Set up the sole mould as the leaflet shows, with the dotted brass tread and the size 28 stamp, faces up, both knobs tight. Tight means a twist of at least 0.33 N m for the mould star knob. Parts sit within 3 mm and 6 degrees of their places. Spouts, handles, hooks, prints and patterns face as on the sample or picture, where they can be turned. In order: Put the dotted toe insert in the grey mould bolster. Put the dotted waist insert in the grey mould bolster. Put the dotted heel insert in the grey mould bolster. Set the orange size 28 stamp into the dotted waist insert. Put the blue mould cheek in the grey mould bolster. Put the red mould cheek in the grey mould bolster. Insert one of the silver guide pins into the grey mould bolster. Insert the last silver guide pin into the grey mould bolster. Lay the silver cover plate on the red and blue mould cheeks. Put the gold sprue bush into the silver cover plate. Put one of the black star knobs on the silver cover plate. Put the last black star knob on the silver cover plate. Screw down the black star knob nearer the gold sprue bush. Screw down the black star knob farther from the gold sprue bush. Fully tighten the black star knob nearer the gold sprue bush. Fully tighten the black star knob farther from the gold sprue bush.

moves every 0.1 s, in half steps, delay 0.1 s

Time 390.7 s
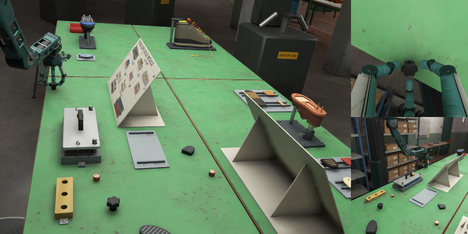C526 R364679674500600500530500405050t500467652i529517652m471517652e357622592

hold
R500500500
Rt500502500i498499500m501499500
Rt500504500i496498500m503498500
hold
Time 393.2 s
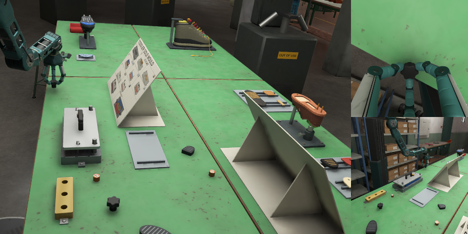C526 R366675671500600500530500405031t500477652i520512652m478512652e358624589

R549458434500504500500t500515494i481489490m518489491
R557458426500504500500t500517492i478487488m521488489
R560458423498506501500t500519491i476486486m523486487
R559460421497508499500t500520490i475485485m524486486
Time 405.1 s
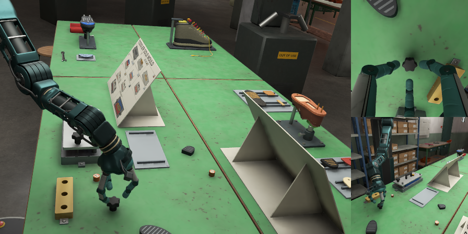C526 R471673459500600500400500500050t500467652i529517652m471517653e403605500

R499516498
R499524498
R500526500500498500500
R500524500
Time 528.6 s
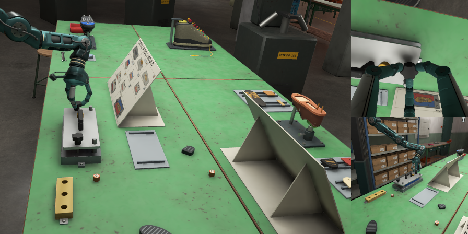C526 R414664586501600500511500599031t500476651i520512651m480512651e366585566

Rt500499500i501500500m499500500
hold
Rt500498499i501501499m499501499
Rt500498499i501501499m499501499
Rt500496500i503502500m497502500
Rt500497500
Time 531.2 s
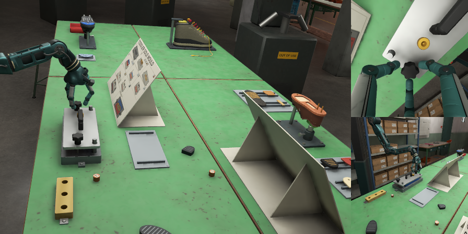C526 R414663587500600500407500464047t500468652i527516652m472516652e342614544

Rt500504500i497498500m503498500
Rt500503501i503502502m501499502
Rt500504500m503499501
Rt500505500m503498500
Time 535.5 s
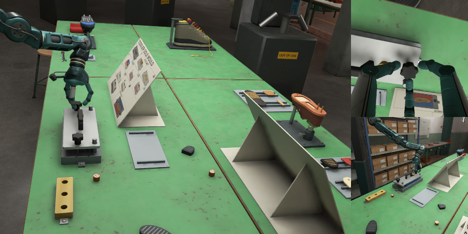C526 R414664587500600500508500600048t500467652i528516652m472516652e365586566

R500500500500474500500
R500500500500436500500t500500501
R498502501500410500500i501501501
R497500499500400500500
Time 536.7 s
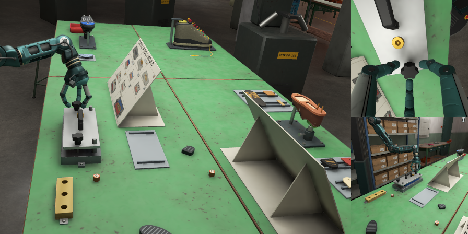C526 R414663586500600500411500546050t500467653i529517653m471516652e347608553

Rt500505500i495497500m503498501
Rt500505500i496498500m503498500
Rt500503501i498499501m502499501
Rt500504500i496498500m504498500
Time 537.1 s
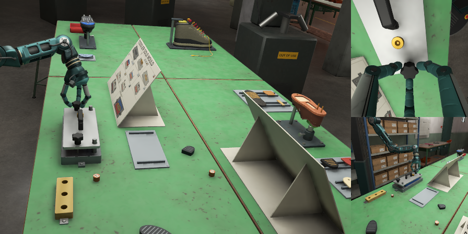C526 R414663586500600500411500546038t500473652i523513652m475514652e347608553

Rt500505500
Rt500500499i501500500m504498500
Rt500504498i495497498m504498498
Rt500512495i485491493m514492493
Rt500517493i480488489m519489490
Ri481489490
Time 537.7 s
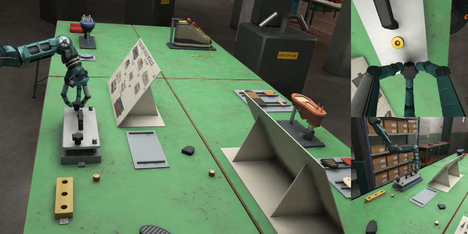C526 R414664586499600500411500546032t500476652i521512652m479512652e347608553

R498500501500520500500t500515494
R499500503500564500500
R499500503500600500500t500517493i479488489m520489490
R501500502500614500500t500519491i476486487m522487488
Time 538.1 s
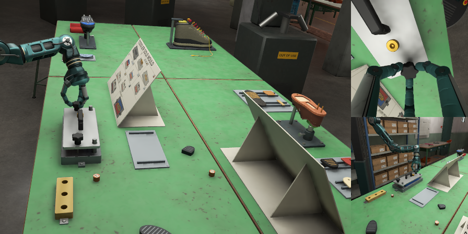C526 R414664586500600500428499570032t500476652i521512652m479512652e349606556

R500500500500594500500t500522489i474484484m525486485
R497500499498554501500t500523489
Ri470482482m520489488
Rm517491491
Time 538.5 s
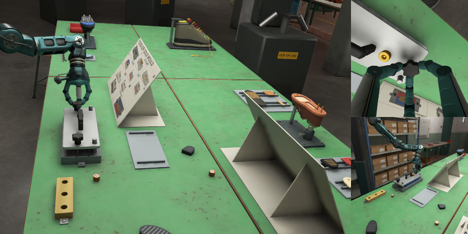C526 R415664587500600500473500596032t500475652i525515653m484509650e358595562

hold
R488500497500514500500t500529484i460475470m525486483
R488500499501538502500t500531483i458474468m528485481
R488500499499546503500t501531482i458474467m528485481
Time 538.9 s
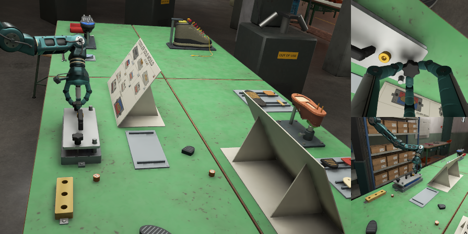C526 R415664587501600500479500598032t500475652i525514653m483510650e359595563

R494498501500528500500i461475469m531484479
R496498500500510500500i463476470m532483478
Rt501531483i464476471m533483478
Rt501531483i464476471m533483478
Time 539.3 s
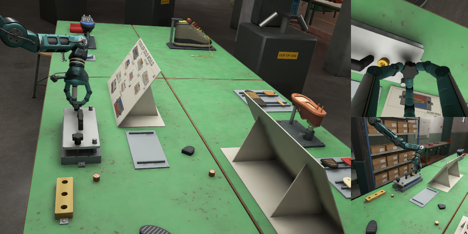C526 R414664586501600500495500600030t500476652i521512652m481511651e362590564

R498500501501510502500t501531483i464476471m533483478
R498500501501524502500t501531483i464476471m533483478
R498498501501528502500t501531483i464476471m533483478
R498500501500518500500t501531483i464476471m532483478
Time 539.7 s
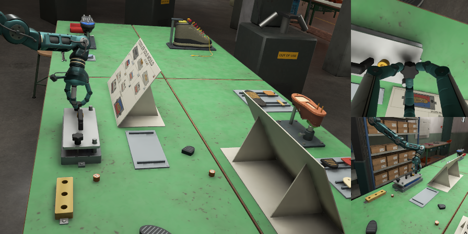C526 R414664586500600500504500600030t500476652i521512652m481511651e364588565

Rt501531483i464476471m533483478
Rt501531483i464476471m532483479
Rt501531483i464476471m532483479
Rt500518492i478485487m519490490
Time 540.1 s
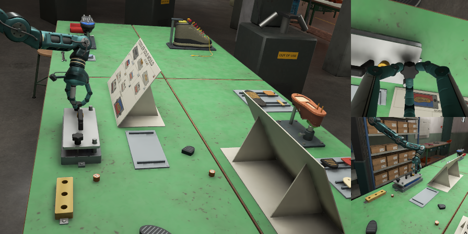C526 R414664586501600500508500600030t500476652i521512652m481511651e365586566

Rt500502499i498498499m502499499
Rt500499500i501500500m499500500
Rt500499500i501501500
Rt500499500i501501500m499500500
Rt500498500i502501500m499501500
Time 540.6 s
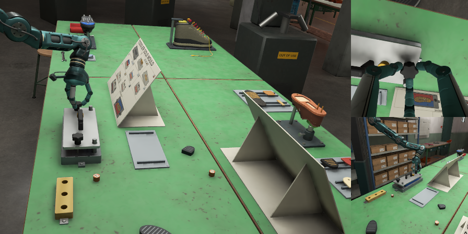C526 R414664587501600500509499600035t500474652i523513652m479512651e365586566

Rt500493500i506504500m494503500
Rt500492500m493504501
Rt500495500
Rt500499500m497502501
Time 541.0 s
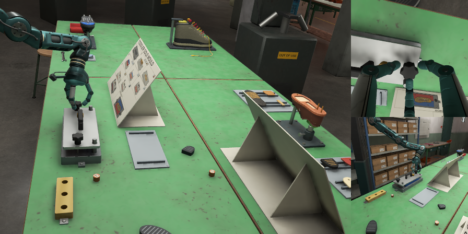C526 R414664587500600500510500600047t500467652i528516652m473515652e365585566

R500498500
hold
hold
R500500500500464500500
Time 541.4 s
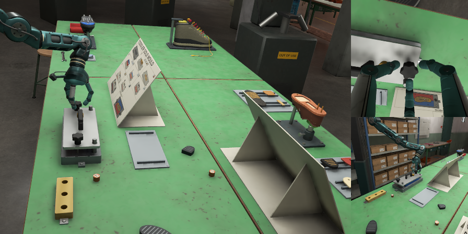C526 R414663587500600501510499600049t500467652i529517652m471516653e365586566

R500502500500428500500
R497502499498410501500
R497498499500406500500
R497500499500404500500
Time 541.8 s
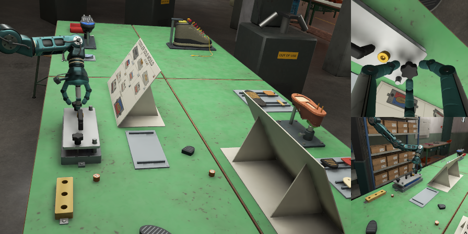C526 R414664587500600500460499592049t500467652i529517652m471516653e358596562

R499500498499406498500
R500500500499434498500
hold
R500500500
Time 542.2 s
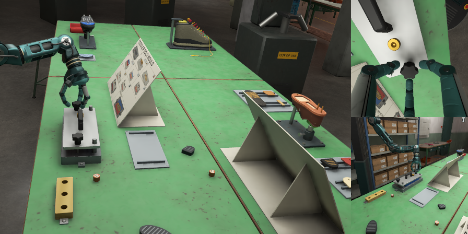C526 R414663587500600500417500556049t500467652i529517652m471516653e348607555

R500502500500500500500t500501500i499499500m502499500
Rt500503500i495497499m505497499
Rt500501500i499500500m501499500
Rt500505499i494496498m506496498
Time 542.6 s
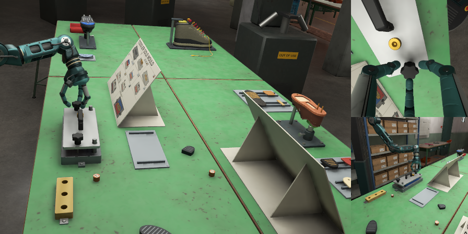C526 R414664587500600500417500556045t500469652i527515652m474515652e348607555

Rt500501500i500500501m501500500
Rt500504500i497498500m504498500
Rt500503501i498499501
Rt500504500i496498500m503498500
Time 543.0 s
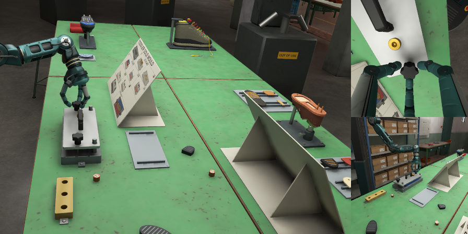C526 R414664586500600500417500556039t500472652i525514652m477513652e348607555

Rt500504500i496498500m503498500
Rt500505500i496498500m504498500
Rt500509497i489494496m510494496
Rt500520491i475486486m524486486
R500500500500502500500t500530482i464479473m536479473
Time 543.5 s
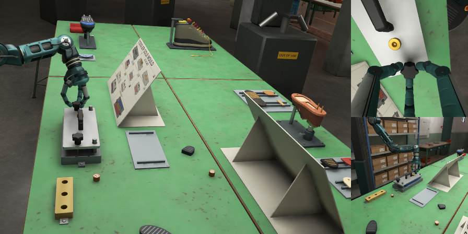C526 R414664586500600500417500556032t500475653i521512653m479512652e348607555

R500500500500536500500t500530482i464479472m536479472
R500498500500576500500t500529483m535480473
R500498500500568500500i465480474m535480474
R500498500500534500500
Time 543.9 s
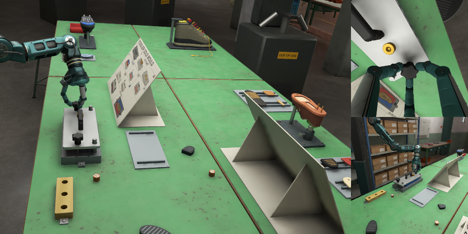C526 R414664587500600500439500579032t500476652i522512652m480512652e351604558

Ri463479473
hold
hold
hold
Rt500519492i476486487m523487487
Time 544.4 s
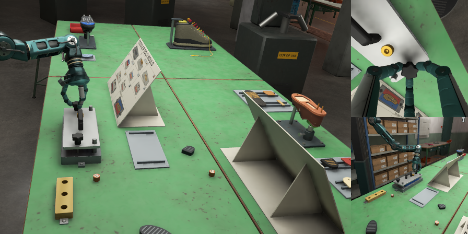C526 R414664587500600500442500582032t500476652i522513652m480512652e353602559

Rt500503499i495497499m504497499
Rt500499500i501500500m499500500
Rt500499500
Rt500499499i501501499m499500499
Rt500498499i501501499m499500499
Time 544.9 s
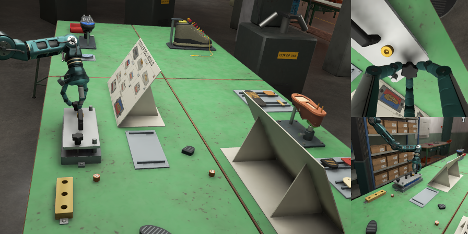C526 R414664586500600500444500583037t500473653i524514653m477513652e353601559

Rt500494500i505503500m495503500
Rt500493500i505503500m494503500
Rt500496500
Rt500499500i501501500m498501500
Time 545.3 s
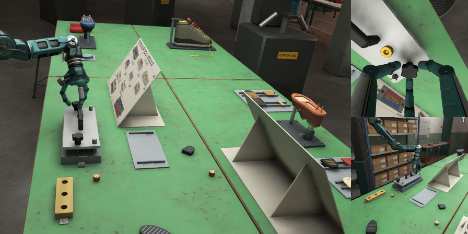C526 R414664586500600500446500584046t500468652i527516652m473515652e354601559

hold
hold
R500486500
R499472498502500499500
R501468488505498491500t500499500
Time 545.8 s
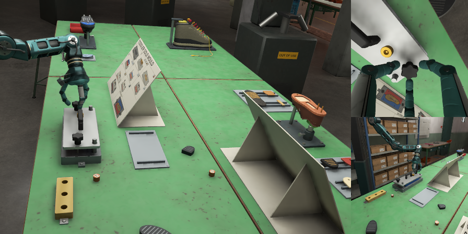C526 R414663586500600500446500584049t500467652i529517652m471517652e354601559

R504472474510498483500
R505480463513496475500
R507484457514496467500
R506486456513496466500
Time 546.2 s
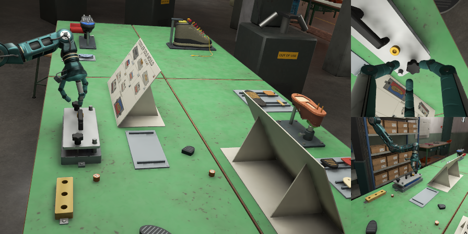C526 R415657582511599507444501583050t500466652i529517652m471517652e347609553

R506488456513496466500m499500500
R507490457512498464500
R505490458510498463500
R505490458508498464500
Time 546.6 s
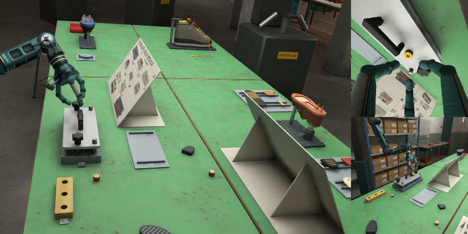C526 R417654573536592517443507582050t500466652i529517652m471517652e334618541

R506490460508498464500
R505490463507500462500
R504490465505500463500
R502490466505502463500
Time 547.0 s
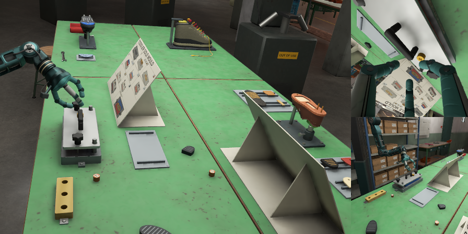C526 R419651564559578523446517582050t500466652i529517652m471517652e322623531

R501490467505502467500
R504494461493500485500
R511498451482500504500
R516502451478500519500
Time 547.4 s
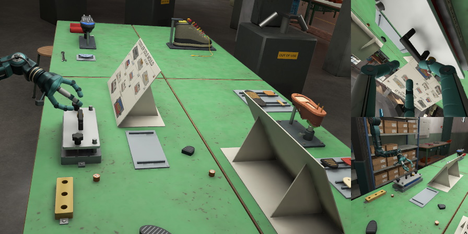C526 R420649557574564523450528582050t500466652i529517652m471517652e313624525

R515506456480498529500
R516508458482498532500
R515506456482498534500
R515506454482498534500
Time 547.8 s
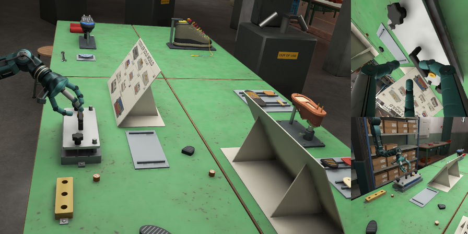C526 R423650547561578513444530577050t500466652i529517652m471517652e319623527

R514506452485498535500
R516508451488498536500
R517508451490496535500
R518508448492496536500
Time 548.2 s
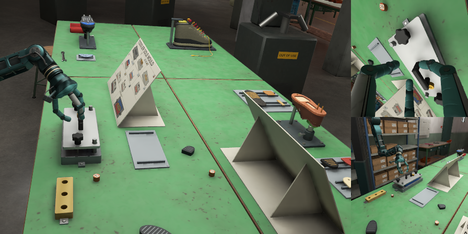C526 R426652536538592505436523573050t500466652i529517652m471517652e332621529

R518510448492496536500
R517512451494496536500
R515514454497496532500
R511516466500498524500
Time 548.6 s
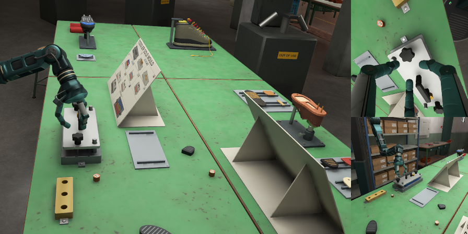C526 R429655525512599500429508570050t500466652i529517652m471517652e346615528

R504518480499498513500
R500510491
R499504498500500500500
hold
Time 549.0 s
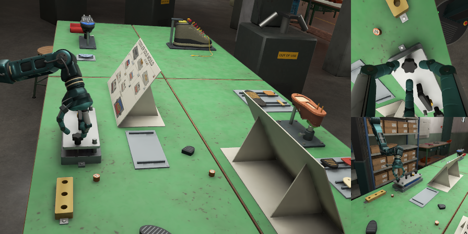C526 R430658520500600500427500569050t500466652i529517652m471517652e353612526

hold
R500510500
R500520500
R500526500
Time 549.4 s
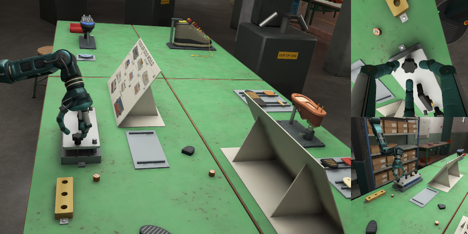C526 R430659520500600500428500569050t500466652i529517652m471517652e352612526

R500524500
R498514501
hold
hold
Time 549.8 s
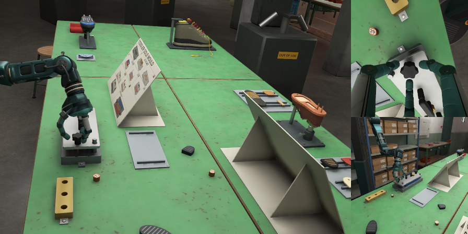C526 R430663520500600500428500569050t500466652i529517652m471517652e352612526

Rt500502500i498499500m502499500
Rt500504500i496498500m504498500
hold
Rt500504500i496498500m504498500
Rt500504500i496498500m504498500
